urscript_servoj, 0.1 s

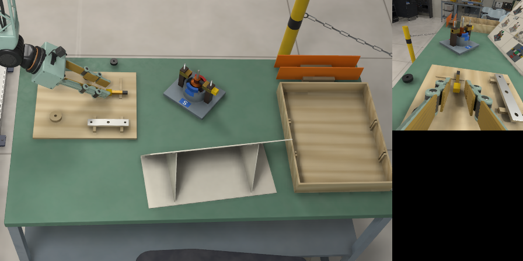R joints -28 56 126 -124 57 2, 800 145 48, 73 -40 -56, -48 -88 0, 36. Torso joints 155. Base. Camera 249 -1007 1740, 37 42 -83, 84 -53 10
servoj([-0.4904, 0.9801, 2.1947, -2.1678, 0.9985, 0.0332])
rq_move(203)
set_torso([0.155])
set_base([0.000, 0.000, 0.0000])

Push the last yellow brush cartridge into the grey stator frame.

servoj([-0.4816, 0.9926, 2.1891, -2.1870, 1.0019, 0.0435])
set_base([0.000, 0.000, -0.0001])
